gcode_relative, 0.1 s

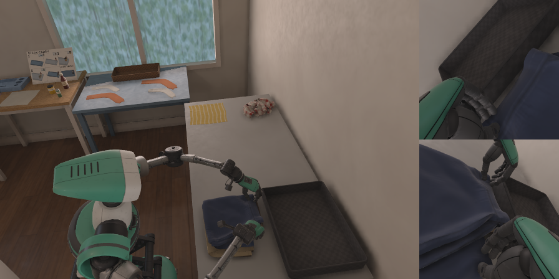R 624 -92 66, 1 2 -100, 58 82 2, 13, tips 15 33 125, 21 61 125, 4 60 125, -13 61 121, -28 63 109. L 688 119 62, 8 -2 -100, -94 34 -8, 12, tips 14 -33 124, 21 -60 125, 4 -60 125, -12 -61 122, -28 -63 109. Base. Camera 436 -765 1173, 6 78 -62, 99 -12 -6

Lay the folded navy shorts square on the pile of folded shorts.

T1 G91 G1 X0.0 Y0.0 Z0.0 A0.0 B0.0 C0.0 S12.1
T2 G91 G1 X0.1 Y0.0 Z-1.1 A0.0 B0.0 C0.0 S8.1
T2 M100 (thumb) 0.0 -5.0 -1.0
T2 M100 (index) 0.0 2.0 -1.0
T2 M100 (middle) 0.0 1.4 -0.1
T2 M100 (ring) 0.0 4.0 0.0
T2 M100 (little) 0.0 4.0 0.0
